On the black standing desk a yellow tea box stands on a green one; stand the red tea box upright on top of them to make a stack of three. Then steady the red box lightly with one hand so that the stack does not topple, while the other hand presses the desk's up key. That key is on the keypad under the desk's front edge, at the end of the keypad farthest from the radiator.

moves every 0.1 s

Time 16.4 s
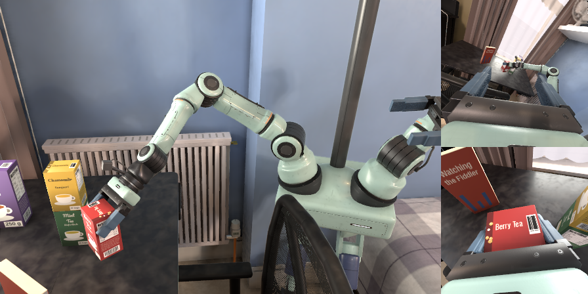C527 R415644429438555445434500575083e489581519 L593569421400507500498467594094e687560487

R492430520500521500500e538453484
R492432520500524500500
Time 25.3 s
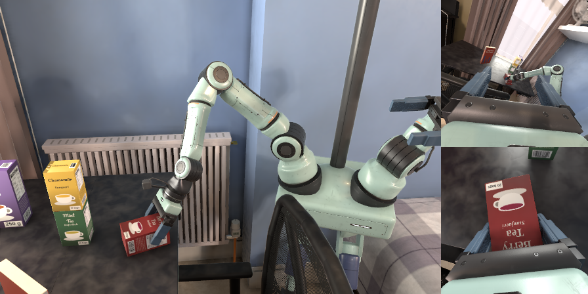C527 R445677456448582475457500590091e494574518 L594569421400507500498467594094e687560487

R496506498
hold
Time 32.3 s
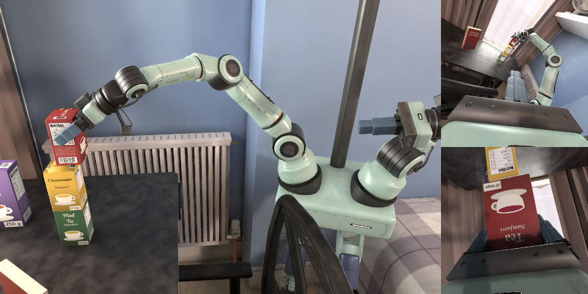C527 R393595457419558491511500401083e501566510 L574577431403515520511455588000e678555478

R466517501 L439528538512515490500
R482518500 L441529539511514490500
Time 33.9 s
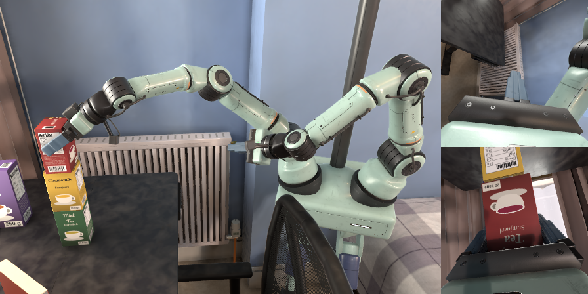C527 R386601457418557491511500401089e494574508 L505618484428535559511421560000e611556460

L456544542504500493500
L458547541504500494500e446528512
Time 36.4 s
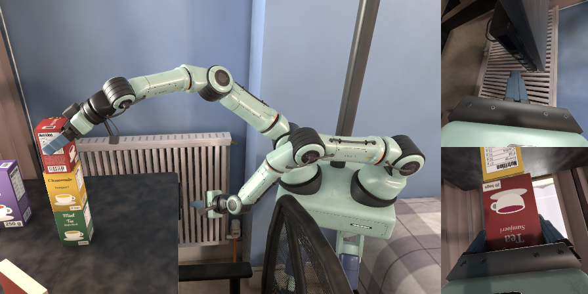C527 R386601457418557491511500401085e494574508 L473695518430543557494416555000e561612476

R500500500500500500497 L485501497
hold
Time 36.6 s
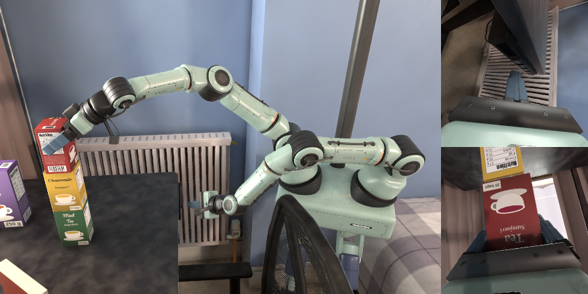C527 R386601457418557491511500401085e494574508 L470695518430542557494416555000e560614476

hold
hold
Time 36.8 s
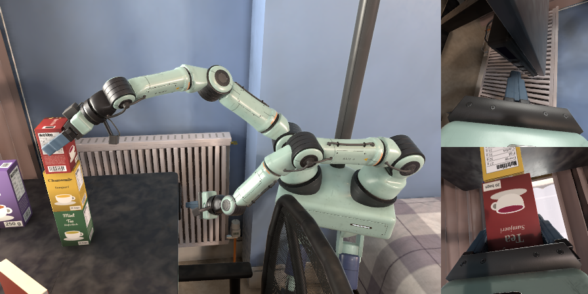C527 R386601457418557491511500401084e494574508 L469695518430542557494416555000e560615476

hold
R500500500500500500496 L495500500500499500500
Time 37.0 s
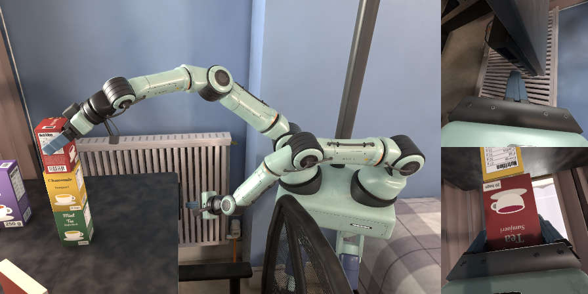C527 R386601457418557491511500401083e494574508 L469695517430542557494416555000e560615476

R500500500500500500509 L490500499
L487500499
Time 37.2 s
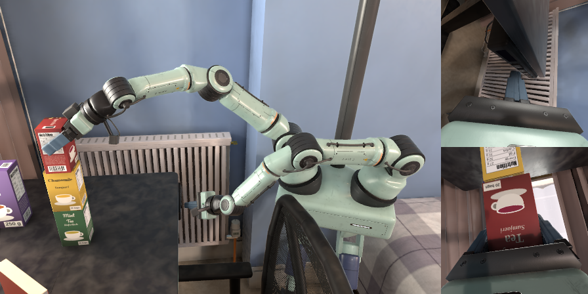C527 R386601457418557491511500401083e494574508 L467695517430542557494416555000e560616476

R500500500500500500497 L487500498
R500498500500500500509 L490498499
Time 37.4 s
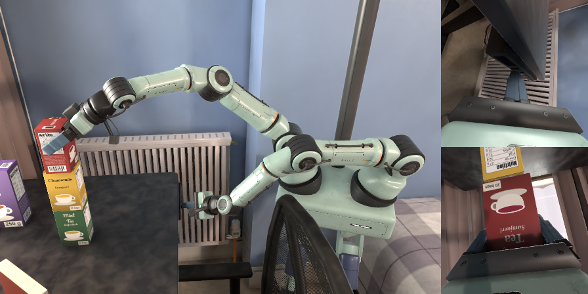C527 R386601457418557491511500401084e494574508 L466695517430542557494416555000e560617477

R500496500500500500509 L494496499
R500494500 L497494500
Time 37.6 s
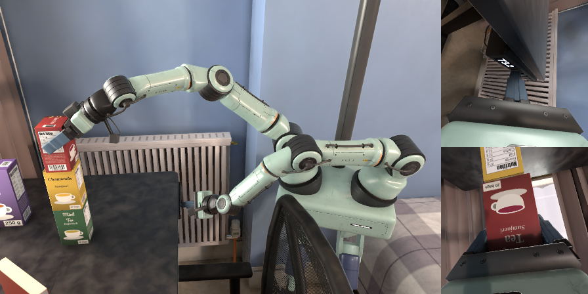C527 R387600457418557491511500401084e494574508 L465694517430542557494416554000e560618477

R499494500 L497494500
R498494500500500499509 L497494500
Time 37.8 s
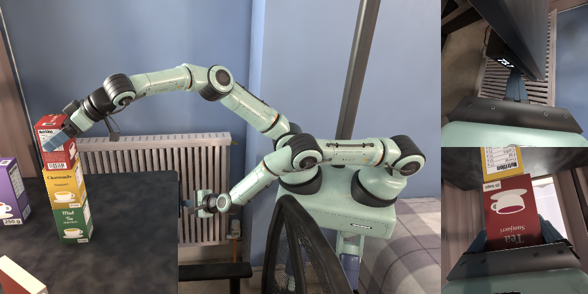C527 R387599457418557491511500401084e494574508 L465692517430542557494416554000e560617477

R498494500 L498494500
R498495500 L502495500e501490503
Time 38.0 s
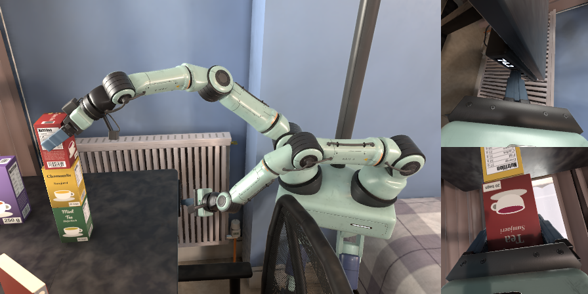C527 R387598457419558491511500401084e494575507 L465691517430542557494416554000e560615477

R499496500 L508496501e502486501
L517498502
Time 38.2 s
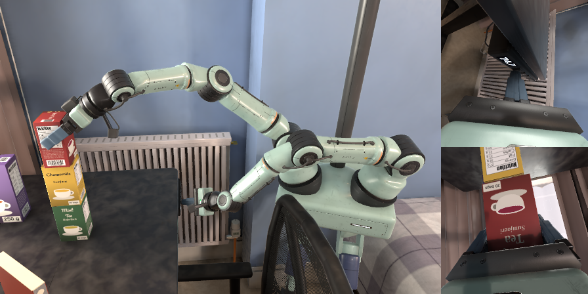C527 R387597457419558490511500401084e494574507 L466691517429542557494416555000e560614477

L524498504
L527499504
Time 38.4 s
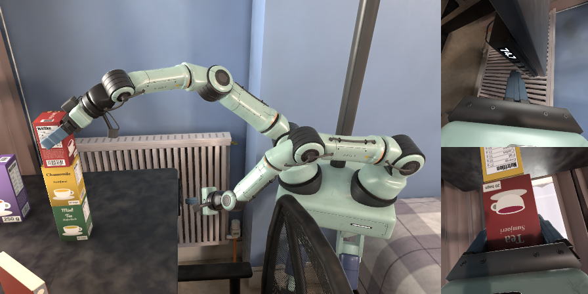C527 R387597457419558491511500401084e494574507 L469690517429542557494416555000e561611476

L526501504
L520502502
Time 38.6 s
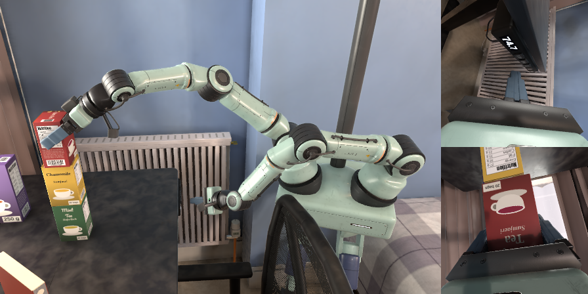C527 R387597457419558490511500401084e494574507 L474691518429542557494416555000e561608475

L514502501
hold
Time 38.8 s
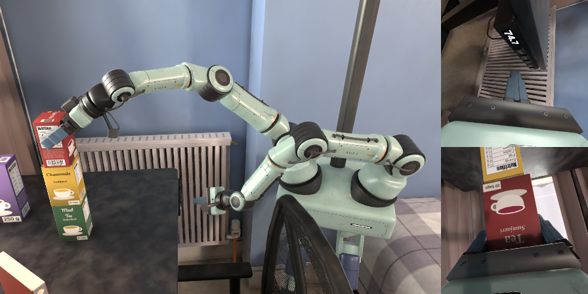C527 R387597457419558491511500401084e494574507 L476691518429542557494416555000e562607475

hold
hold
hold
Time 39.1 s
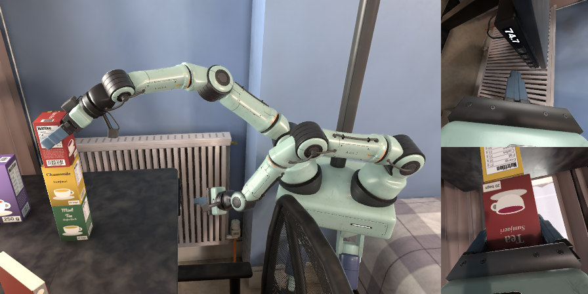C527 R387597457419558491511500401084e494574507 L477691518429542557494416555000e562606475

R499501500500500500510 L500501500499500500540
L500501500499500500540
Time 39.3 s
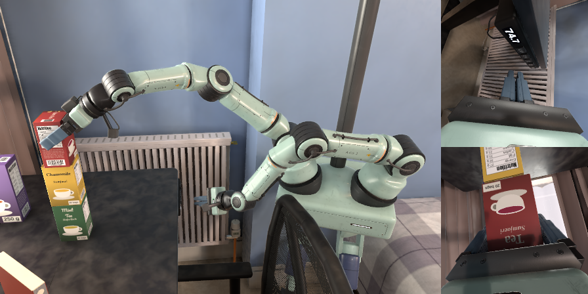C527 R387597457419558491511500401090e494574507 L477691518429542557494417555007e562606475

L500500500500500500540
L500500500500500500540
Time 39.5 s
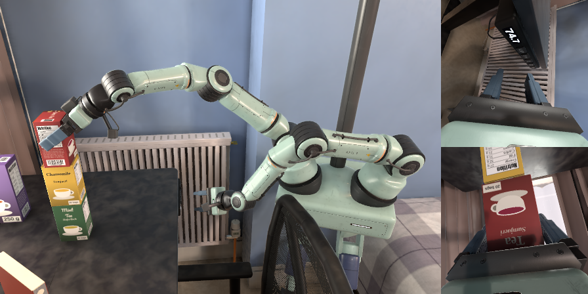C527 R386597457419558491511500401094e494574507 L477691518429543556494417555047e562606475

L500500500500500500540
L500500500500500500518
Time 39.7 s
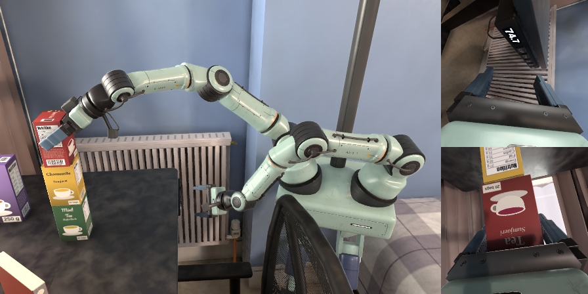C527 R386597457419558491511500401094e494574507 L477691518429543557494417555094e562606475

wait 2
R501499500
R505494501 L502497501
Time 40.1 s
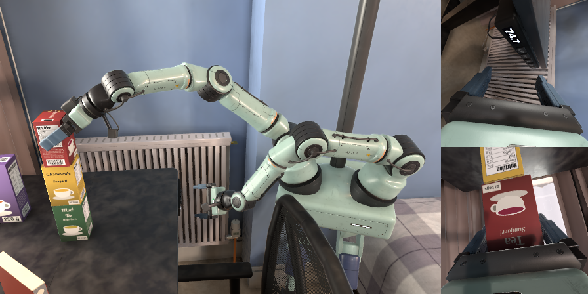C527 R386597457419558491511500401094e494574507 L477691518429543557494417555094e562606475

R511487501 L503493501
R519477502 L505488501
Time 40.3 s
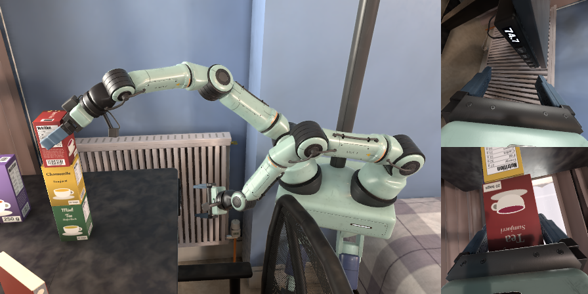C527 R388596458419558491511500401094e495573507 L477690519429543557494417555094e562605475

R527469503 L506484501
R534461504 L508481501
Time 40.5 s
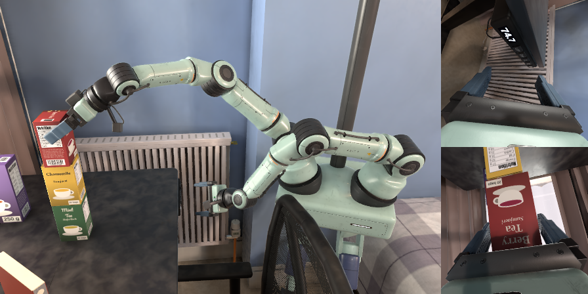C527 R391591458419557491511500401094e498570508 L478688519429543557494417555094e563603474

R539455504 L509478501
R540455504 L509479502e508478502
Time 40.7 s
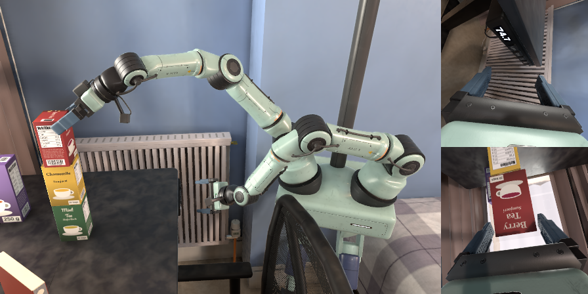C527 R397585459419557490511499401094e503565509 L479685519429543556494417555094e564600474

R537458503 L508480502
R530467503 L506484501
